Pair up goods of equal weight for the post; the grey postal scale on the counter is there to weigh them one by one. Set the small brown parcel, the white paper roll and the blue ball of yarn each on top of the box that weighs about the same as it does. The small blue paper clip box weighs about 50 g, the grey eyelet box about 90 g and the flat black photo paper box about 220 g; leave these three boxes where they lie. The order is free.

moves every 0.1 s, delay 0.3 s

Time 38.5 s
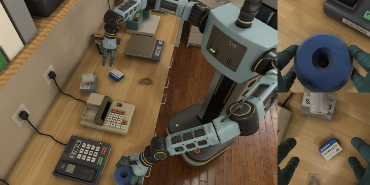C552 R455685456475597495481500598087t518449631i519551631m481551631r481449631e513639522 L483723317439577479468500595073t519545631i519455631m481454631r481546631e587652343

L502482500
L502476500
L503477501
L502483501
hold
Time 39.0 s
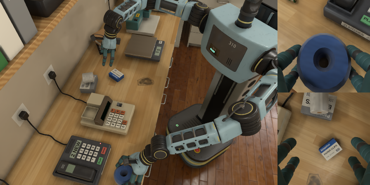C552 R455685456475597495481500598087t518449631i519551631m481551631r481449631e513639522 L483718317439577479468500595067t519542631i519459631m481457632r481542631e588649342

hold
hold
Lm500511499
hold
hold
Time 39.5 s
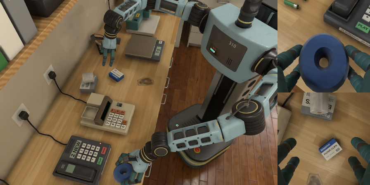C552 R455685456475597495481500598087t518449631i519551631m481551631r481449631e513639522 L483714317439577479468500595062t519540631i519461631m481460632r481540631e589647341

L503499501i500510499
L504499501
hold
hold
hold
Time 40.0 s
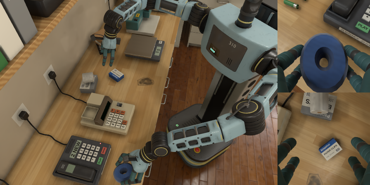C552 R455685456475597495481500598087t518449631i519551631m481551631r481449631e513639522 L484714317439577479468500595060t519538631i519463631m481462631r481539631e589647341

L503488507500503500500
L506479516500507500500
L509477530500513500500
L513482543500518500500e515483489
L514488552500521500500e514488490
L515492555500523500500e512491492
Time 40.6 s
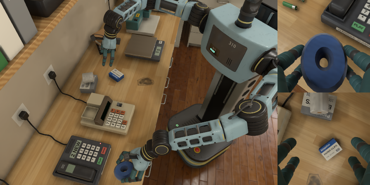C552 R455685456475597495481500598087t518449631i519551631m481551631r481449631e513639522 L485710321438577482473500596058t519538631i519464631m481462631r481538631e592642338

L515496555501523500500
L514497555501524500500
L514497555501524500500
L514498556500524500500
L515499556501523500500
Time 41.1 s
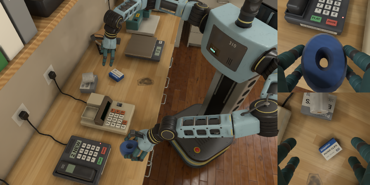C552 R455685457475597495481500598087t518449631i519551631m481551631r481449631e513639522 L490706344436577503505500600057t519537631i519464631m481463631r481537631e598638334

L514499556501523500500
L514499555501523500500
L514500555500524500500
L514501555500524500500
L514502555501523500500
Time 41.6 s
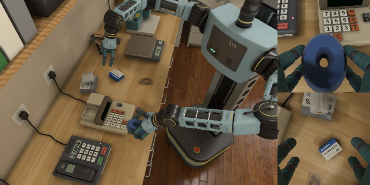C552 R455685456475597495481500598087t518449631i519551631m481551631r481449631e513639522 L496705369441577525540500592057t519537631i519464631m481463631r481537631e599640334

L513502556501523500500e484511511
L514504555501523500500e482512513
L514507555500523500500e480512516
L514510554500523500500
L513514553500522500500
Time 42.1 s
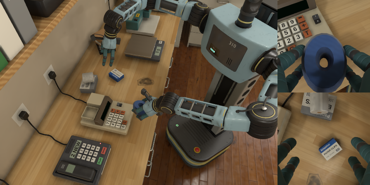C552 R455685456475597495481500598087t518449631i519551631m481551631r481449631e513639522 L502706394454577545570500572056t519537631i519465631m481463631r481537631e593644338

L512519549501521500500
L510525539501517500500
L507528528501512500500
L505527515
L504522506500502500500
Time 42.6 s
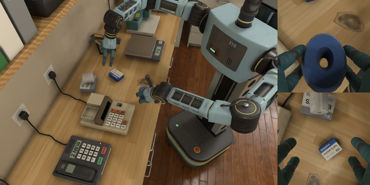C552 R455685457475597495481500598087t518449631i519551631m481551631r481449631e513639522 L508713419472577558590500544056t519537631i519465631m481463631r481537631e584652346

L503513501
L502506500t500498500i500505500m500505500r500493500
L501501500t500499500i500502500m500502500r500498500
Lt500501500i500499500m500499500r500501500
Lt500503500i500497500m500497500r500503500
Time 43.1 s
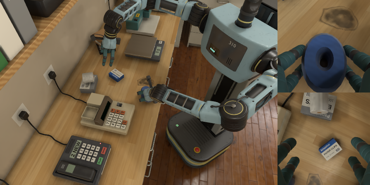C552 R455685456475597495481500598087t518449631i519551631m481551631r481449631e513639522 L509723424477577560593499536056t519537631i519465631m481463631r481537631e582658350

Lt500505500i500495500m500495500r500505500
Lt500517500i500481500m500483500r500517500
Lr500517500
Lr500512499
Lr500505499
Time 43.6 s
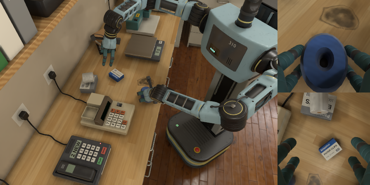C552 R455685457475597495481500598087t518449631i519551631m481551631r481449631e513639522 L509723424477577560593499537065t518541631i519460631m481459632r481541631e582658350

Li500498500
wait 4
L501499499
hold
hold
hold
L503487496
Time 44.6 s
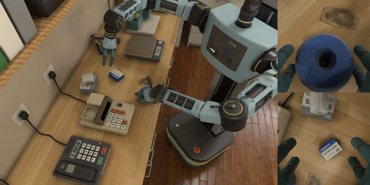C552 R455685457475597495481500598087t518449631i519551631m481551631r481449631e513639522 L509723424477577560593500537095t518555631i519444631m481445632r481556631e582658350

R504500499t500496500i500504500m500504500r500496500 L504474490
R513503493500499500500 L506463477499497500500
R525506487500498500500 L508459465497494499500
R538510479500497500500e500499500 L508461454496491498500e521469474
R547513475500497500500 L508465448495489498500e524470477
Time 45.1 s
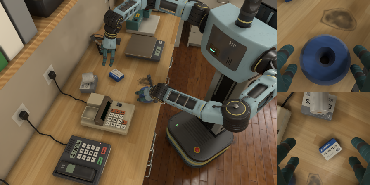C552 R457685456475597495481500598092t518446631i519554631m481554631r481446631e513639522 L510716421476577559593500538095t518555631i519444631m481445632r481556631e585654346

R553516472500497500500 L507469444495487497500e526473479
R555517472500496499500 L507471442495486496500
R555517471500496499500 L506473441495486496500
R555517471500496499500 L506474440495486496500
R555517471500496499500 L506475440494486496500
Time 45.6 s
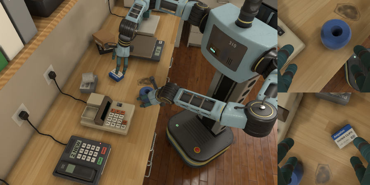C552 R476692445474596494476500597094t518445631i519555631m481555631r481445631e513639521 L512700397469582549585500553095t518555631i519444631m481445632r481556631e596641335

R554516472500496499500 L506476441494485495500
R550515474499497499500 L506478446495486495500
R544513477499497500500 L505481451496488496500e513488496
R537511481 L504484460497490496500
R530509485500498499500 L503487468497492497500
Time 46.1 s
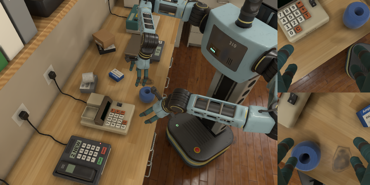C552 R500699432475597493471500596094t518445631i519555631m481555631r481445631e510641512 L514689371465587535571500571095t518555631i519444631m481445632r481556631e607635330

R519505491500498499500 L502492481498495498500
hold
hold
R500500501 L501499501
hold
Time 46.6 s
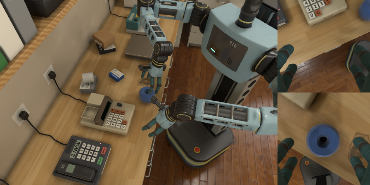C552 R512703425475597492468500595094t518445631i519555631m481555631r481445631e508642504 L515684358465589529563500578095t518555631i519444631m481445632r481556631e610632329

hold
hold
L501500501
R500500501
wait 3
R500509500
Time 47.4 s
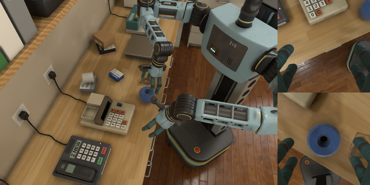C552 R512703426476597492468500595094t518445631i519555631m481555631r481445631e508642504 L515684358465589528563500578095t518555631i519444631m481445632r481556631e610632329

R499520500e499505498
R498530500
R497534500t500505500i500495500m500496500r500504500
R498533499
R498529499m500496500
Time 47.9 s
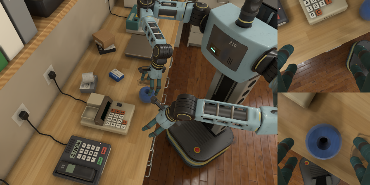C552 R511709425476597492468500595094t518445631i519555631m481555631r481445631e507643503 L515684358465589528563500578095t518555631i519444631m481445632r481556631e610631329

R498522500t500503500i500497500m500497500r500503500
R499517500t500507501i500491501m500491501r500509501
R500510501t500500501i500499500m500499500r500501500
Rt500498500i500501500
Ri500504499
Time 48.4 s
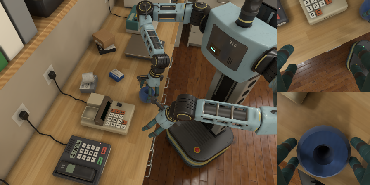C552 R510722425476597492467500595081t518452631i519549631m481549631r481450632e507649502 L515684358465589528563500578095t518555631i519444631m481445632r481556631e610631329

R500499500t500503500i500496500m500496500r500503500
Rt500505500m500496500
Ri500495500r500504500
Rt500501500i500500499m500501500r500503500
Rt500502500i500495500m500496500r500503500
Rt500507500i500488500m500488500r500510500
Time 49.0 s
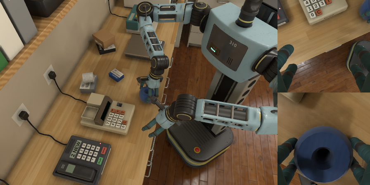C552 R509723425476597492468500595077t518453631i519546631m481547631r481453632e507649502 L515684358465589528563500578095t518555631i519444631m481445632r481556631e610631329

Rt500511500i500481500m500481499r500517500
Rt500511500
R501498501r500517499
R501490501
R501482500
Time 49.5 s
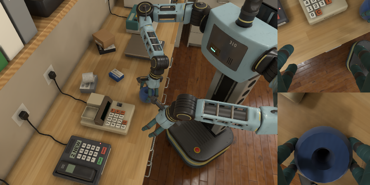C552 R509723425476597492468500595071t518456631i519543631m481543631r481455632e507649502 L515684358465589528563500578095t518555631i519444631m481445632r481556631e610631329

R501477500
R501478501
R501484501
Rr500513500
hold
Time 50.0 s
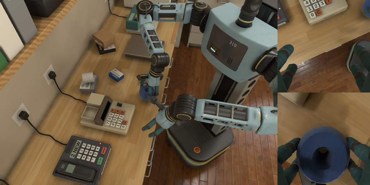C552 R509717425476597492468500595065t518459631i519540632m481540631r481458631e507647503 L515684358465589528563500578095t518555631i519444631m481445632r481556631e610631329

Rm500490500
hold
R500499502500501500500
R496496513500503500500m500491499
R491493526500505500500
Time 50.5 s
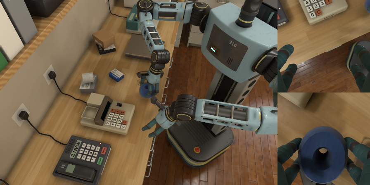C552 R509714425476597492468500595061t518461631i519538632m481538631r481460632e507646503 L515684358465589528563500578095t518555631i519444631m481445632r481556631e610631329

R486491541500508500500
R483489552500510500500
R482488558500511500500i500491499
R483488561500512500500
R484489562501512500500
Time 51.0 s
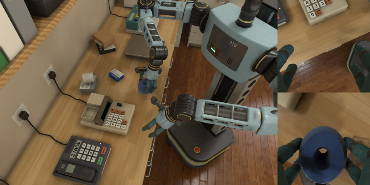C552 R506712435475597493474500597059t518461631i519537632m481536631r481460632e511645516 L515684358465589528563500578095t518555631i519444631m481445632r481556631e610631329

R486489563501512500500
R488490563501512500500
R491491564501513500500
R494492565501513500500e551507539
R497493565501512500500e554511534
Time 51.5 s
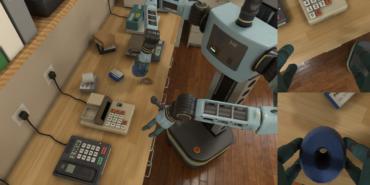C552 R498707463475597497492501600058t518462631i519536631m481536631r481461632e527645541 L515684358465589528563500578095t518555631i519444631m481445632r481556631e610631329

R501495565501512500500
R505496564501512500500
R510499565501512500500 L501500500
R512500564501511500500m500494500e560509513
R513503561501510500500e558509508
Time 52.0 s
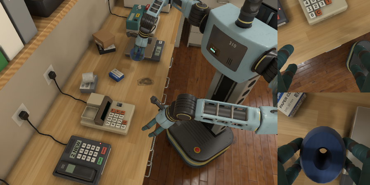C552 R496704492475597502511501599057t518462631i519535631m481536631r481462632e552649557 L515684358465589528563500578095t518555631i519444631m481445632r481556631e610632329

R513506556501510500500e550505503
R511511548501509500500e539501500
R509515538501507500500e530501499
R506517524e515501498
R504517511501502500500e505500499
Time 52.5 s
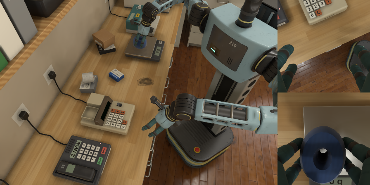C552 R501705519475597506527501596057t518462631i519535631m481535632r481462632e578652561 L515684358465590528563500578095t518555631i519444631m481445632r481556631e610632329

R502512503
Ri500495500m500495500r500507500
Rt500501500i500498500m500498500r500502500
Rt500499500i500501500m500501500r500499500
Rt500496500i500503500m500503500r500497500
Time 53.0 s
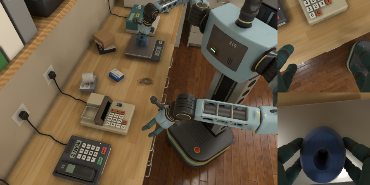C552 R502712527476597508532500595057t518462631i519535631m481535632r481462632e582652561 L515684358465590528563500578095t518555631i519444631m481445632r481556631e610632329

Rt500494500i500505500m500505500r500495500
Rt500484500i500519499m500518499r500482499
Rt500485500m500518499
Ri500514499r500489499
hold
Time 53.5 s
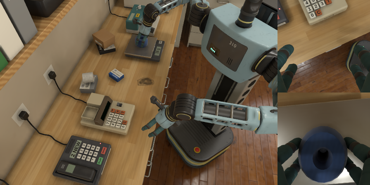C552 R502712527476597508532500595071t518455632i519542632m481542632r481455632e582652561 L515684358465590528563500578095t518555631i519444631m481445632r481556631e610632329

Ri500502500m500502500
hold
hold
Rt500504500i500495500m500495500r500504500
hold
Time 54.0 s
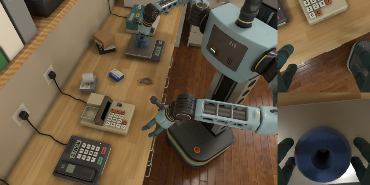C552 R502712527476597508532500595095t518444631i519556631m481555631r481444631e582652561 L515684358465590528563500578095t518555631i519444631m481445632r481556631e610632329

Rt500504500i500495500m500495500r500504500
Rt500504500i500495500m500495500r500504500
Rt500504500i500494500m500495500r500505500
Rt500504500m500495500
Rt500504500i500495500m500495500r500505500
Rt500504500i500494500m500495500r500505500
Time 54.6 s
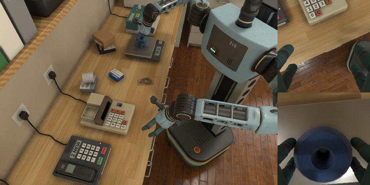C552 R502712527476597508532500595082t518450631i519549631m481549631r481450631e582652561 L515684358465590528563500578095t518555631i519444631m481445632r481556631e610632329

Rt500499500m500499500
Rt500502500m500495500
Rt500507500i500489500m500488500r500511500
Rt500512500i500482500m500482500r500518500
R499494497t500512500i500482499m500482499r500519499
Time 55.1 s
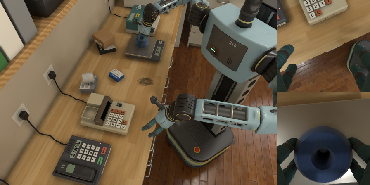C552 R502712527476597508532500595076t518453631i519544631m481546631r481453631e582652561 L515684358465590528563500578095t518555631i519444631m481445632r481556631e610632329

R496485492
R489481480
R481484466i500484499e455500499
R473490454e438498495
R469495448e431494490
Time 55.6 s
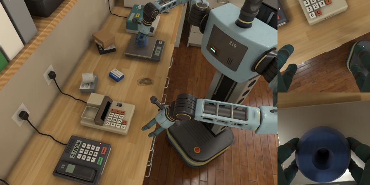C552 R501708524476597508532500595068t518457631i519541631m481541631r481457631e578652561 L515684358465590528563500578095t518555631i519444631m481445632r481556631e610632329

R468498446e431491484
R469500446e433490477
R470501446e436489471
R470502446m500489499
R469503446
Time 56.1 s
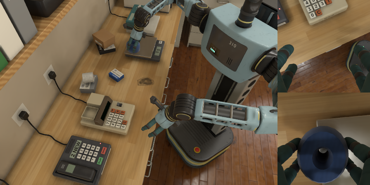C552 R487706502476597509532500595063t518459631i519538632m481538631r481459631e549649556 L515685358466590528563500578095t518555631i519444631m481445632r481556631e610632329

R469504447
R472505450
R475506456r500512500
R479506462
R482504469
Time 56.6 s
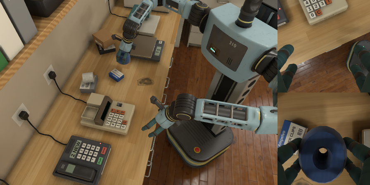C552 R472708478476597509532499595059t518461631i519536631m481536631r481461631e524645539 L515685358465590528563500578095t518555631i519444631m481445632r481556631e610632329

R488502478
R494500489
hold
hold
Rr500510499
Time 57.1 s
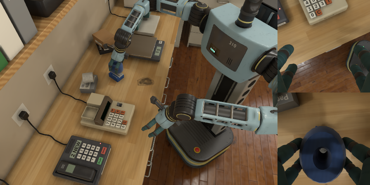C552 R465710465476597509532500595057t518461631i519535631m481536631r481462632e515644526 L515685358465590528563500578095t518555631i519444631m481445632r481556631e610632329

hold
R501503500
R501509500i500492499
R501513500
R501513500
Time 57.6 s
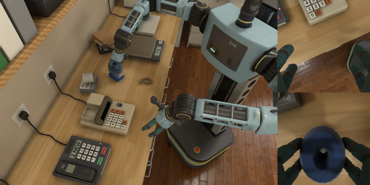C552 R465710465476597508532500595056t518462631i519534631m481535631r481462632e515644527 L515684358465590528563500578095t518555631i519444631m481445632r481556631e610632329

R501510500
hold
Rt500502500i500496500m500496500r500505500
Rt500499500i500501500m500501500r500499500
Rt500498500i500502500m500502500r500498500
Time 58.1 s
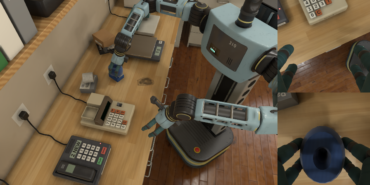C552 R464716465476597508532500595056t518462631i519534631m481535631r481463632e515646526 L515685358465590528563500578095t518555631i519444631m481445632r481556631e610632329

Rt500495500i500504500m500504500r500496500
Rt500489500i500514500m500513500r500490500
Rt500484500i500521500m500519500r500483500
Rt500488500i500517500r500486500
Rr500491499
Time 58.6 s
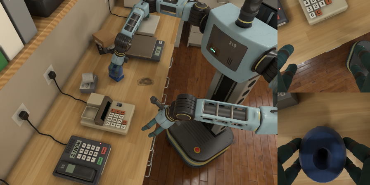C552 R464716465476597508532500595067t518456631i519539632m481540631r481458632e515646526 L515684358465590528563500578095t518555631i519444631m481445632r481556631e610632329

Ri500503499r500497499
hold
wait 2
R503488500t501500500
R505475500t501497500i500503500m500503500r500497500
R509461500e503487504
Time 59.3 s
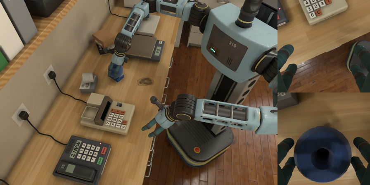C552 R464716465476597508532500595094t518445632i519555631m481555631r481445631e515646526 L515684358465590528563500578095t518555631i519444631m481445632r481556631e610632329

R514454502m500502500
R521452504
R527454507
R529459508
R528465508
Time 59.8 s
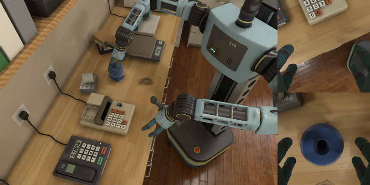C552 R468702465475597508532500595100t519442631i519558631m481558631r481442631e517641530 L515684358465590528563500578095t518555631i519444631m481445632r481556631e610632329

R524472508
R520477506
R513486504
hold
hold
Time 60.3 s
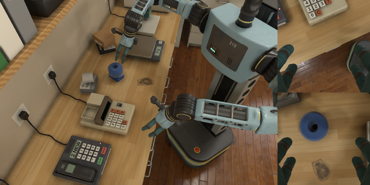C552 R479686469475596508532501595101t519442631i519558631m481558631r481442631e522639536 L515684358465590528563500578095t518555631i519444631m481445632r481556631e610632329

hold
hold
hold
hold
hold
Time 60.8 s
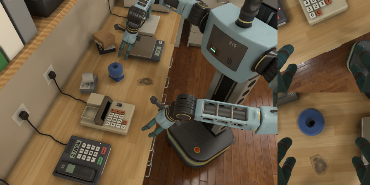C552 R481683469476597508532500595101t519442631i519558631m481558631r481442631e522639536 L515685358465590528563500578095t518555631i519444631m481445632r481556631e610632329

hold
hold
hold
hold
hold
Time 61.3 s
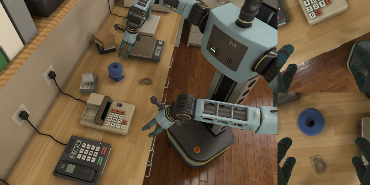C552 R481683469476597508532500595101t519442631i519558631m481558631r481442631e522639536 L515684358465590528563500578095t518555631i519444631m481445632r481556631e610632329

done
